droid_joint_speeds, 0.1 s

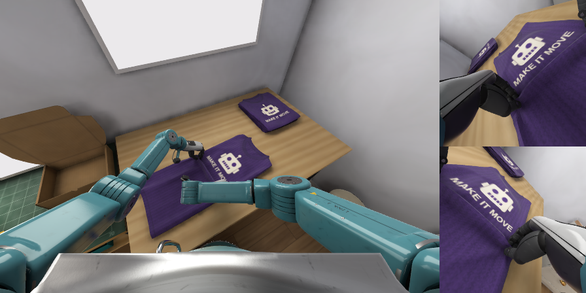R joints 48 -7 -96 70 24 -108 144, 356 3 18, 0 0 -100, 50 -86 0, 2, tips 17 40 123, 21 57 125, 5 57 125. L joints 41 7 -26 47 53 -57 -59, 552 117 19, 0 0 -100, -50 86 0, 1, tips 17 -41 123, 21 -57 125, 4 -57 125. Torso joints 375. Base. Head 0 52. Camera 121 0 664, 62 0 -79, 0 -100 0

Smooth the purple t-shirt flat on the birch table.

[0.01, 0.02, 0.01, 0.05, 0.01, -0.04, 0.00, 1.00, 0.000, 0.000, 0.000, 0.000, 0.000, 0.000, 0.000, 0.000, 0.000, 0.00, 0.02, 0.00, 0.08, -0.02, -0.04, 0.06, 1.00, 0.000, 0.000, 0.000, 0.000, 0.000, 0.000, 0.000, 0.000, 0.000, -0.001, 0.000, 0.000, 0.00, 0.00, 0.00]
